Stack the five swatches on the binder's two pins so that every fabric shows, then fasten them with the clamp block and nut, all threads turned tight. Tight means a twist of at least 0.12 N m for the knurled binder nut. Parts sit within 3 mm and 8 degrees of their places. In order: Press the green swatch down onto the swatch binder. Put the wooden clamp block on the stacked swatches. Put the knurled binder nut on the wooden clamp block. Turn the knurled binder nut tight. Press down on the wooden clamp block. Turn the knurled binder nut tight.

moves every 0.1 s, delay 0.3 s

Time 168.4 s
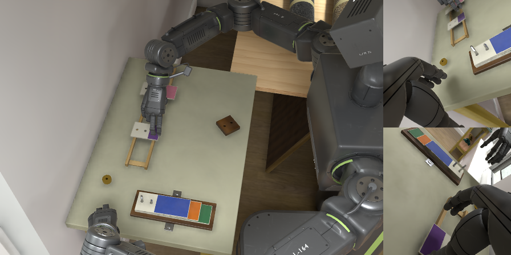C553 R486763458500600500482500402067t512499605i520579605m505579605r492533555l482533550e548717523 L462758367500600507517507402081t513510603i518411604m503410605r489410602l476412586e532708314

R497504565
R498503552
R499502537
R500500520
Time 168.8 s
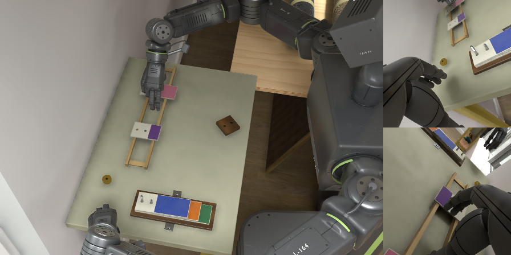C553 R484764482500600500481500402067t512499605i520579605m505579605r492533555l482533550e555716529 L462758367500600507517507402081t513510603i518411604m503410605r489410602l476412586e532708314

hold
hold
hold
hold
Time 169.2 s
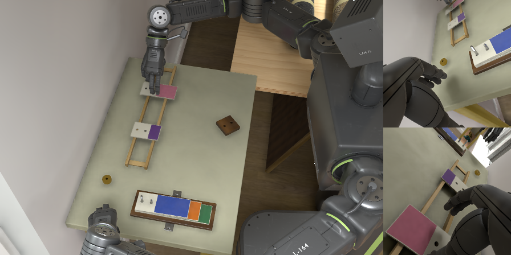C553 R483766496500600500482500402067t512499605i520579605m505579605r492533555l482533550e557716530 L462758367500600507517507402081t513510603i518411604m503410605r489410602l476412586e532708314

hold
hold
R501500498
hold
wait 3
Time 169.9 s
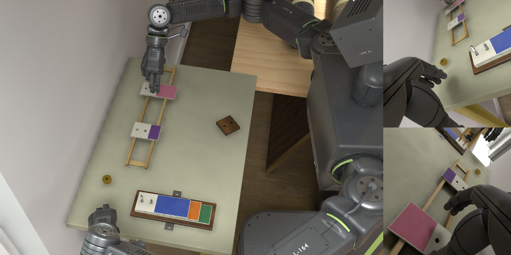C553 R483765496500600500482500402067t512499605i520579605m505579605r492533555l482533550e557716530 L462758367500600507517507402081t513510603i518411604m503410605r489410602l476412586e532708314

R501504499
R501509499
R501517499
R501521500500499500500
R501521500e496505496
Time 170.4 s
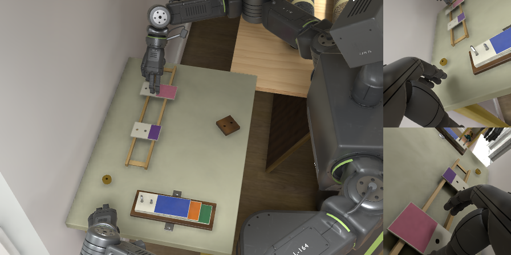C553 R483766496500600500482500402067t512499605i520579605m505579605r492533555l482533550e557716530 L462758367500600507517507402081t513510603i518411604m503410605r489410602l476412586e532708314

R501518500
R501515499
R501512499
hold
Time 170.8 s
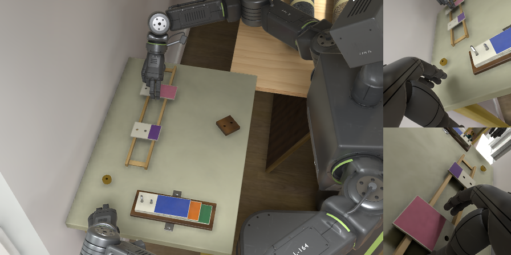C553 R483773496500600500482500402067t512499605i520579605m505579605r492533555l482533550e557719529 L462758367500600507517507402081t513510603i518411604m503410605r489410602l476412586e532708314

hold
hold
Rt500502500i500497500m500497500
Rt500507500i500495500m500495500
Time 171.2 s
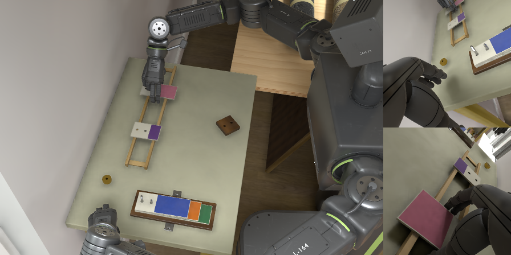C553 R483777496500600500482500402067t512499605i520579605m505579605r492533555l482533550e556720528 L462758367500600507517507402081t513510603i518411604m503410605r489410602l476412586e532708314

Rt500504500i500495500m500495500
Rt500504500i500495500m500495500
Rt500504500i500496500m500495500
hold
Rt500499500i500499500m500499500
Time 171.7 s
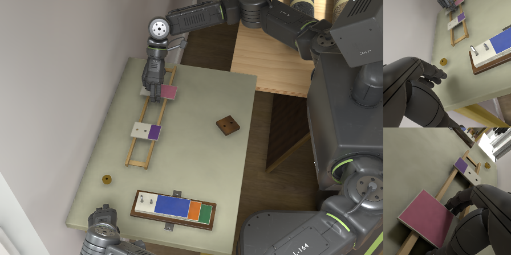C553 R483777496500600500482500402058t513504605i520575605m505575605r492533555l482533550e556720528 L462758367500600507517507402081t513510603i518411604m503410605r489410602l476412586e532708314

Rt500504500i500497500m500497500r500500499l500500499
Rt500501500i500499500m500499500r499500500l500500501
R501495500t500503500i500499500m500498500l500500499
R502488499500500501500t500501500i500501500m500501500r500500501l500500501
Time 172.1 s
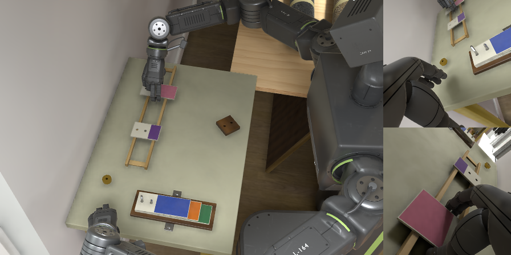C553 R483777496500600500482500402052t513506605i520571605m505571605r492533555l482533550e556720528 L462758367500600507517507402081t513510603i518411604m503410605r489410602l476412586e532708314

R502476499500500502500
R502465495500500503500
R502459481501500504500
R503461464501500505500
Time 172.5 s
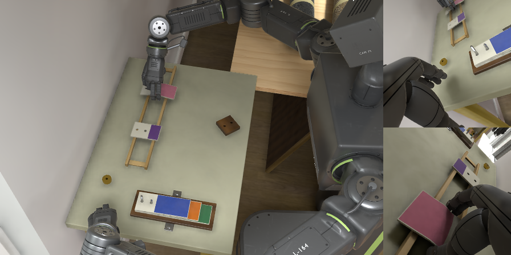C553 R483775496500600500482500402048t513509605i520570605m505569605r491533555l482533550e557719529 L462758367500600507517507402081t513510603i518411604m503410605r489410602l476412586e532708314

R503472446501500506500
R504484434501500505500e491496495
R504493427500500505500e484499490
R505498425500500505500e479501486
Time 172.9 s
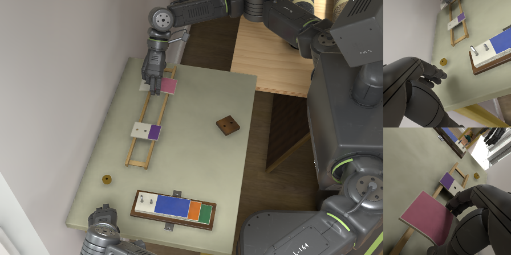C553 R483763489495600501482500402049t513509605i520570605m505570605r492533556l482533551e558716530 L462758367500600507517507402081t513510603i518411604m503410605r489410602l476412586e532708314

R505499424500500505500e475503482
R505500424500500506500e472505478
R505499424500500506500e469504474
R505499424500500506500e467503470
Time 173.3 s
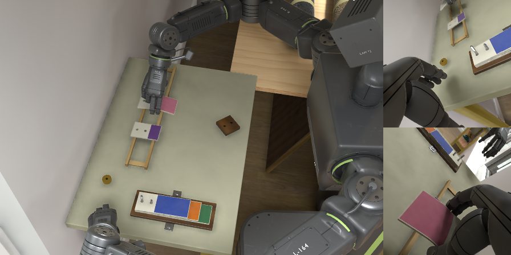C553 R484761467490599502482501402049t513509605i520570605m505570605r492533556l482533551e554715528 L462758367500600507517507402081t513510603i518411604m503410605r489410602l476412586e532708314

R505499425500500505500
R505499425500500505500
R505499425501500505500
R505500425501500506500
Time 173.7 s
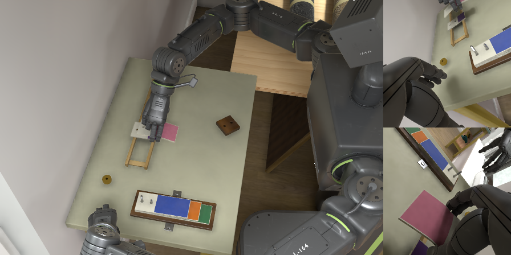C553 R485761443484599503482500402049t513509605i520570605m505570605r492533556l482533551e545716521 L462758367500600507517507402081t513510603i518411604m503410605r489410602l476412586e532708314

R505500426501500506500
R505500428500500505500e471501446
R503504437500500505500
R501509448500500504500
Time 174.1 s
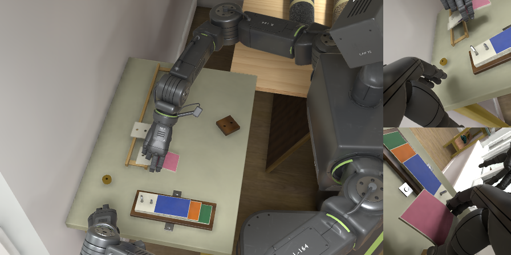C553 R486761418479598505482501402049t513509605i520570605m505570605r492533556l482533551e534717507 L462758367500600507517507402081t513510603i518411604m503410605r489410602l476412586e532708314

R499513466
R499514482
R499510493
hold
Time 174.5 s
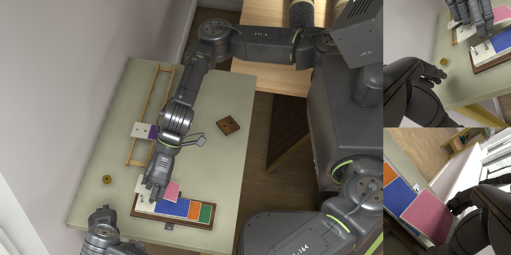C553 R487762398474596505482501402049t513509605i520570605m505570605r492533556l482533551e526718491 L462758367500600507517507402081t513510603i518411604m503410605r489410602l476412586e532708314

hold
R501500501
hold
hold
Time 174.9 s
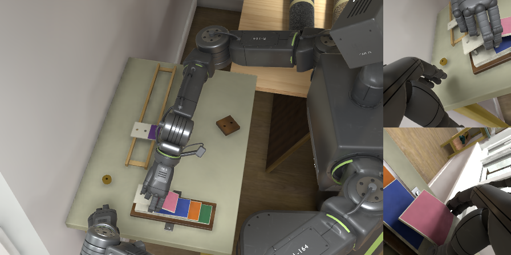C553 R486766395473596505482500402049t513509605i520570605m505570605r492533556l482533551e525720486 L462758367500600507517507402081t513510603i518411604m503410605r489410602l476412586e532708314

hold
hold
R501499502
R501499503
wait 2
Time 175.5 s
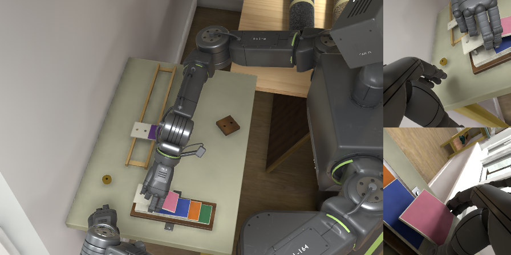C553 R486766395473596505482500402049t513509605i520570605m505570605r492533556l482533551e525720486 L462758367500600507517507402081t513510603i518411604m503410605r489410602l476412586e532708314

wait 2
R501502501
R501504501
R501506501
R501506501
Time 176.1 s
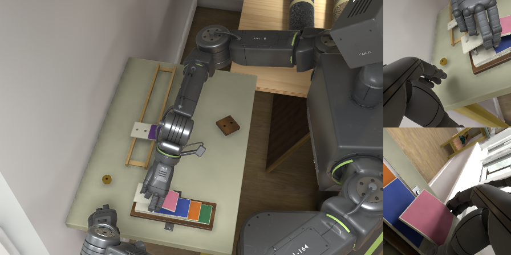C553 R486766396473596505482500402049t513509605i520570605m505570605r492533556l482533551e525720487 L462758367500600507517507402081t513510603i518411604m503410605r489410602l476412586e532708314

R501507501
R501507501
R501507501
R502506500
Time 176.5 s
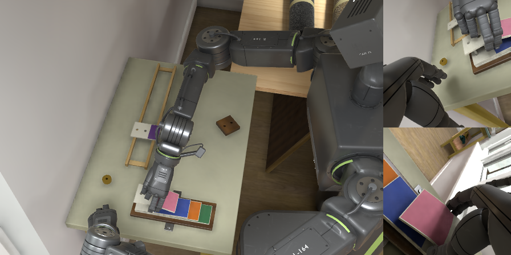C553 R486767396473596505482500402049t513509605i520570605m505570605r492533556l482533551e525721487 L462758367500600507517507402081t513510603i518411604m503410605r489410602l476412586e532708314

R502504500
hold
R501500501
hold
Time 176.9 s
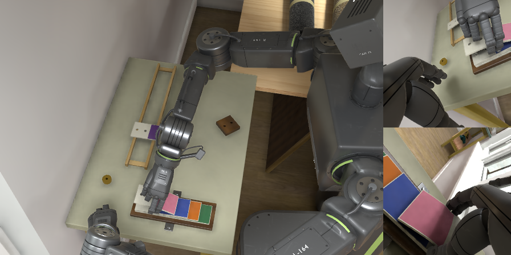C553 R486770396473596505482500402049t513509605i520570605m505570605r492533556l482533551e525722487 L462758367500600507517507402081t513510603i518411604m503410605r489410602l476412586e532708314

hold
R500499500
R499499499
R500499499
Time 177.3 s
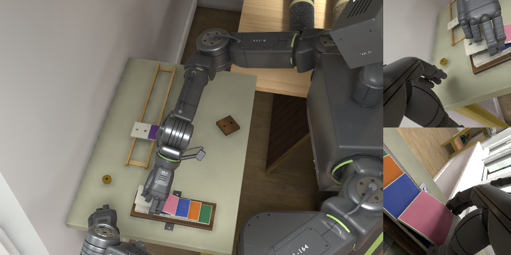C553 R486770396473596505482500402049t513509605i520570605m505570605r492533556l482533551e525723487 L462758367500600507517507402081t513510603i518411604m503410605r489410602l476412586e532708314

R502500500
R503500501
R503500502
R501499503
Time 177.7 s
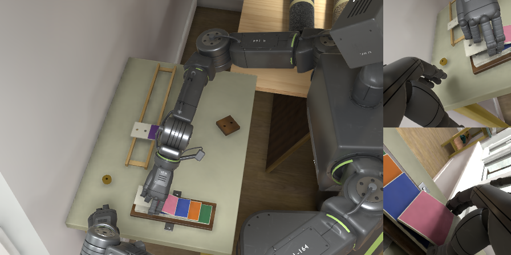C553 R486770395473596505482500402049t513509605i520570605m505570605r492533556l482533551e525723486 L462758367500600507517507402081t513510603i518411604m503410605r489410602l476412586e532708314

R500499502
hold
R500499500
R501499500
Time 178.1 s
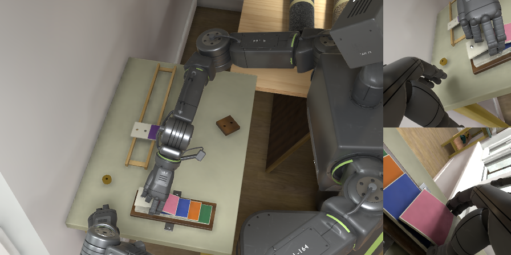C553 R486770395473596505482500402049t513509605i520570605m505570605r492533556l482533551e525723486 L462758367500600507517507402081t513510603i518411604m503410605r489410602l476412586e532708314

hold
hold
hold
R501500500499499496500
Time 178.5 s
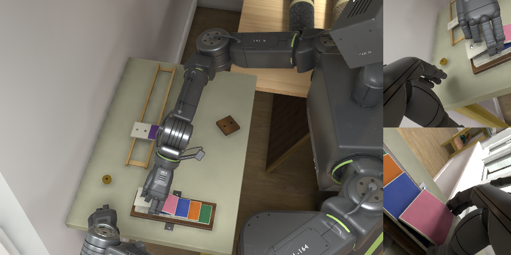C553 R486770396473596505482500402049t513509605i520570605m505570605r492533556l482533551e525723486 L462758367500600507517507402081t513510603i518411604m503410605r489410602l476412586e532708314

R501501501498500491500
R500502501497500486500
R500502501497501483500
R500502500497500483500
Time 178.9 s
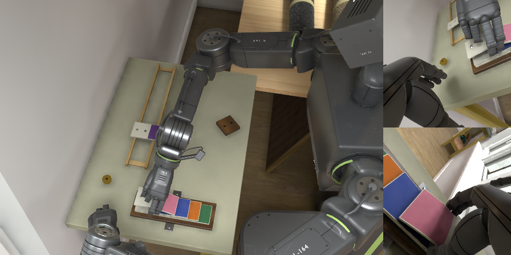C553 R486770396474596505482500402049t513509605i520570605m505570605r492533556l482533551e525723486 L462758367500600507517507402081t513510603i518411604m503410605r489410602l476412586e532708314

R500502500497500484500t500497500i500503500m500503500
R501501501t500494500i500506500m500506500
R501500501498500494500i500505500
hold
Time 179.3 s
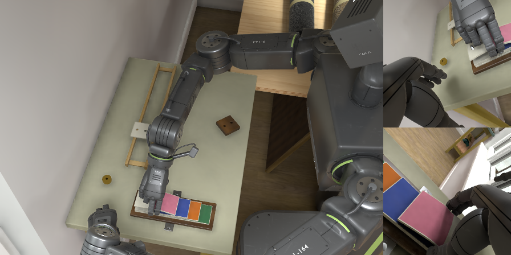C553 R486771395491600502482500402049t513509605i520570605m505570605r492533556l482533551e525723485 L462758367500600507517507402081t513510603i518411604m503410605r489410602l476412586e532708314

R501498501t500497500i500502500m500502500
R501493501t500496500i500503500m500503500
R501486502i500503500m500503500
R500473507
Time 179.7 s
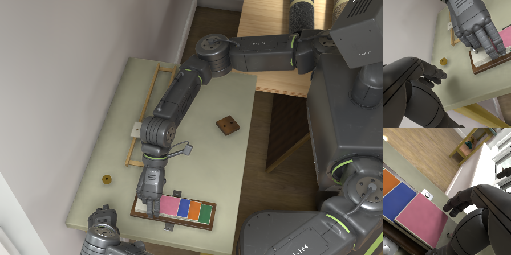C553 R486772395500600500482500402059t512504605i520576605m505576605r492533556l482533551e525725483 L462758367500600507517507402081t513510603i518411604m503410605r489410602l476412586e532708314

R498464516e499480513
R495469534
R492481551
R490495564
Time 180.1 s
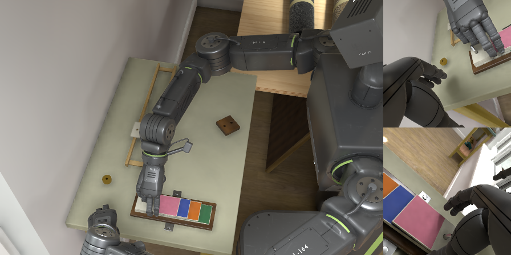C553 R486768396500600500482500402066t512500605i520578605m505579605r492533556l482533551e525723484 L462758367500600507517507402081t513510603i518411604m503410605r489410602l476412586e532708314

R489503570
R489506571
R490507570e521502536
R489507570e521500533
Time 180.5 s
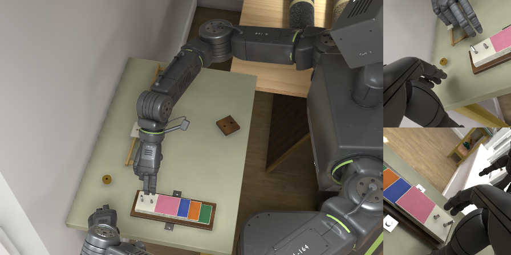C553 R484761409500600500482500402067t512499605i520579605m505579605r492533556l482533551e527719494 L462758367500600507517507402081t513510603i518411604m503410605r489410602l476412586e532708314

R489507569
R490507566
R491506560
R493504547
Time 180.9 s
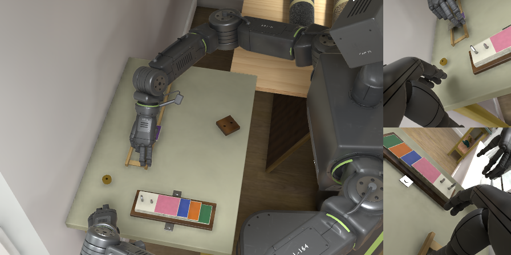C553 R480763431500600499482499402067t512499605i520579605m505579605r492533556l482533551e535720507 L462758367500600507517507402081t513510603i518411604m503410605r489410602l476412586e532708314

R495503533
R498501518
R499500509
hold
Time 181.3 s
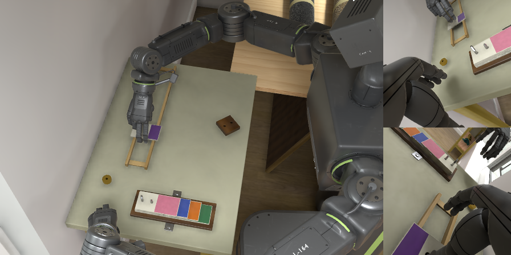C553 R476765451500600499482499402067t512499605i520579605m505579605r492533556l482533551e540721515 L462758367500600507517507402081t513510603i518411604m503410605r489410602l476412586e532708314

hold
hold
hold
hold
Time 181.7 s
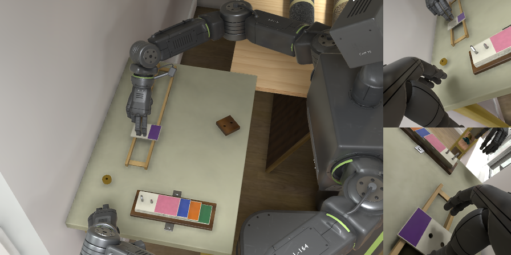C553 R475766456500600500482500402067t512499605i520579605m505579605r492533556l482533551e542721516 L462758367500600507517507402081t513510603i518411604m503410605r489410602l476412586e532708314

R501499499
R501499498
hold
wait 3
R502504500
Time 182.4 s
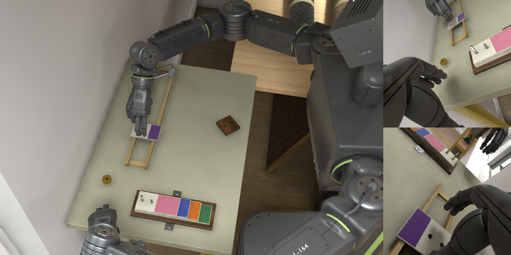C553 R475765456500600500482500402067t512499605i520579605m505579605r492533556l482533551e541721516 L462758367500600507517507402081t513510603i518411604m503410605r489410602l476412586e532708314

R502510500
R501517500
R501522500
R501522500
R501519500e498505496
R501515500
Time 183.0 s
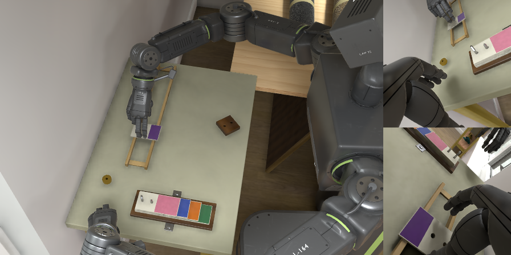C553 R475768456500600500482500402067t512499605i520579605m505579605r492533556l482533551e542722515 L462758367500600507517507402081t513510603i518411604m503410605r489410602l476412586e532708314

R501512500
R501508500
hold
hold
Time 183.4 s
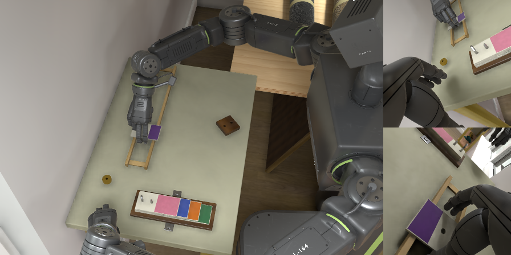C553 R475775456500600500482500402067t512499605i520579605m505579605r492533556l482533551e542724514 L462758367500600507517507402081t513510603i518411604m503410605r489410602l476412586e532708314

Rt500501500i500497500m500497500
Rt500507500i500495500m500495500
Rt500509500i500495500m500495500
Rt500503500i500495500m500495500
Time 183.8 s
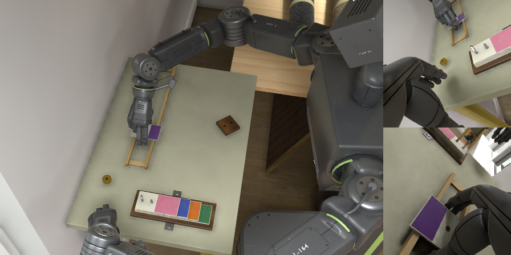C553 R475777456500600500482500402067t512499605i520579605m505579605r492533556l482533551e542725514 L462758367500600507517507402081t513510603i518411604m503410605r489410602l476412586e532708314

Rt500503500i500496500m500495500
Rt500501500i500499500m500499500l500500499
Rt500507500i500497500m500497500r500500498l500500498
Rt500502500i500499500m500499500r500501500l500500499
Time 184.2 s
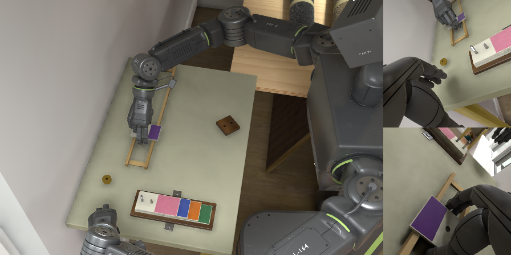C553 R475777456500600500482500402054t512506605i520573605m505573605r492533556l482533551e542725514 L462758367500600507517507402081t513510603i518411604m503410605r489410602l476412586e532708314

Rt500502500i500497500m500497500r500500499
Rt500505500i500496500m500496500r500500498l500500498
Rt500504500i500497500l501500498
R502495500500500501500i500499500m500499500r500500497
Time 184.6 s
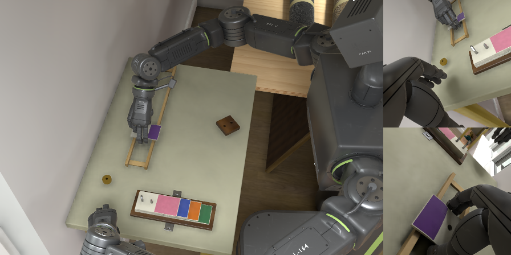C553 R475777456500600500482500402048t513510605i520570605m505570605r492534555l482533549e542725514 L462758367500600507517507402081t513510603i518411604m503410605r489410602l476412586e532708314

R502489500l500501498
R502478499501500502500t500499500i500501500m500502500r500501499l500501499
R502468496501500503500t500498500
R504462484501500505500i500501500r500501501l500500501
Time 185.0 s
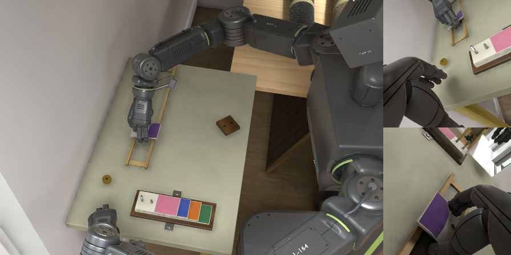C553 R475776456500600500482500402041t513513605i520567605m505567605r492534552l482533547e542725514 L462758367500600507517507402081t513510603i518411604m503410605r489410602l476412586e532708314

R506461468501500506500t500498500i500501500
R509471451501500506500m500501500r500500501l500499502
R510483439501500506500i500501500e482493481
R511494432501500506500t500499500r500499501
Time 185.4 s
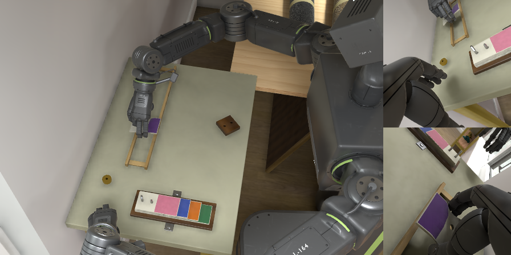C553 R476767453496600501482500402044t512512605i520568605m505569605r492534552l482534547e542722516 L462758367500600507517507402081t513510603i518411604m503410605r489410602l476412586e532708314

R512498430501500506500
R512499429501500506500
R512499429500500507500
R512500430500500507500r500500501
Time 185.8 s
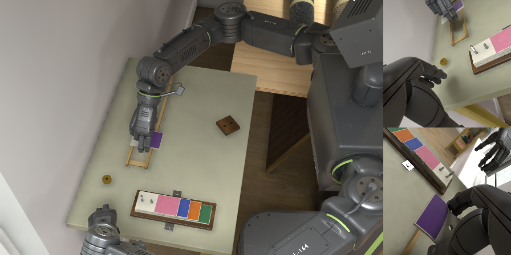C553 R478761434490599503482501402046t512511605i520569605m505569605r492534553l482533548e537719511 L462758367500600507517507402081t513510603i518411604m503410605r489410602l476412586e532708314

R511501433500500506500e479500456
R509505442501500505500
R506509454500500505500
R503513470
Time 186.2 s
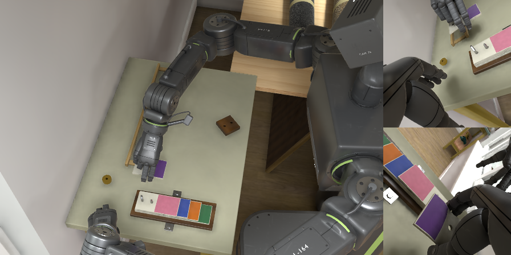C553 R482761411483598504482500402046t512510605i520569605m505569605r492534554l482533549e530719499 L462758367500600507517507402081t513510603i518411604m503410605r489410602l476412586e532708314

R501513484
R500509494
hold
R501501501500500500500
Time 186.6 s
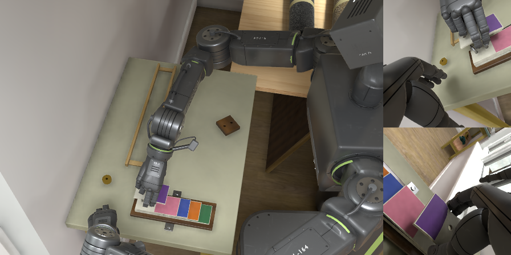C553 R483764397478598504482500402046t512510605i520569605m505569605r492534554l482533549e525720487 L462758367500600507517507402081t513510603i518411604m503410605r489410602l476412586e532708314

hold
hold
hold
hold
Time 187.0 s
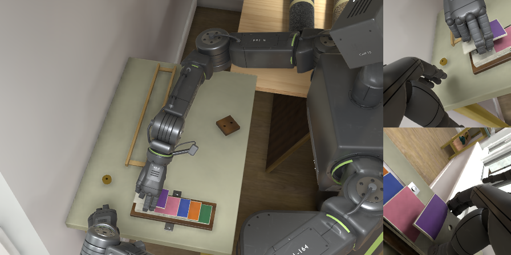C553 R483766396478597504482500402046t512510605i520569605m505569605r492534554l482533549e525721485 L462758367500600507517507402081t513510603i518411604m503410605r489410602l476412586e532708314

hold
hold
R501499502
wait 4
R501501500500500499500
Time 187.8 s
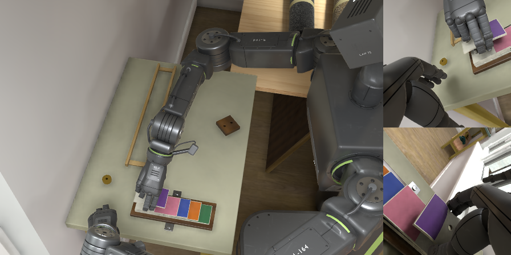C553 R483766396478597504482500402046t512510605i520569605m505569605r492534554l482533549e525721486 L462758367500600507517507402081t513510603i518411604m503410605r489410602l476412586e532708314

R501503500500500498500
R501505500
R501506501
R501506501499500499500
R501506501
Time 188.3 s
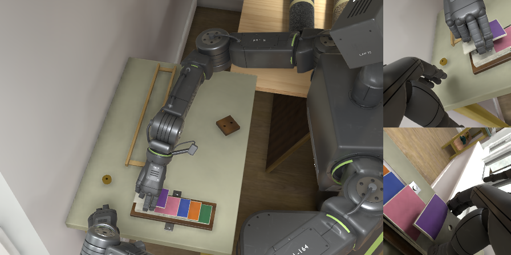C553 R483767396479598504482500402046t512510605i520569605m505569605r492534554l482533549e525722485 L462758367500600507517507402081t513510603i518411604m503410605r489410602l476412586e532708314

R501506501
R501506501
hold
hold
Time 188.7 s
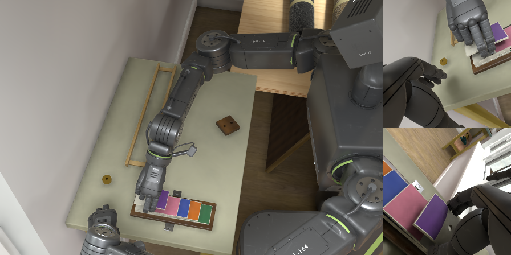C553 R483769396481598503482500402046t512510605i520569605m505569605r492534554l482533549e525723485 L462758367500600507517507402081t513510603i518411604m503410605r489410602l476412586e532708314

hold
hold
R500500501499500495500
R500500501498501489500
R499500501497501485500
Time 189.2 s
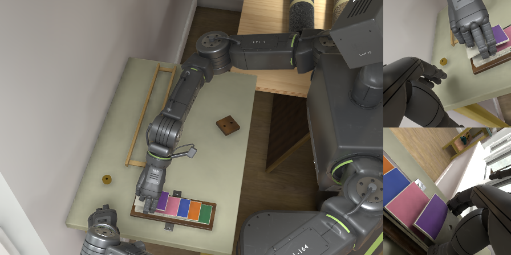C553 R483771396481598503482500402046t512510605i520569605m505569605r492534554l482533549e525724485 L462758367500600507517507402081t513510603i518411604m503410605r489410602l476412586e532708314

R500500501497500484500t500499500l500500501
R500499501497500488500t500498500i500502500m500502500
R501499501t500495500i500505500m500505500r500500501
Rt500493500i500506500m500506500
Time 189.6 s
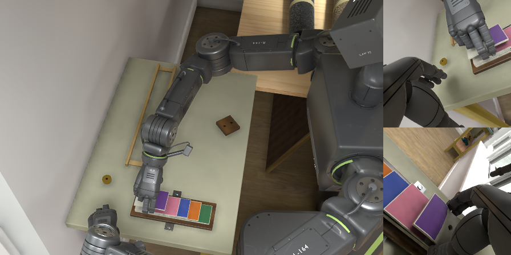C553 R483771396492600502481500402046t512510605i520569605m505569605r492534554l482533549e525724484 L462758367500600507517507402081t513510603i518411604m503410605r489410602l476412586e532708314

Ri500505500
hold
R501499501t500496500i500503500m500503500
R501493501i500503500m500504500
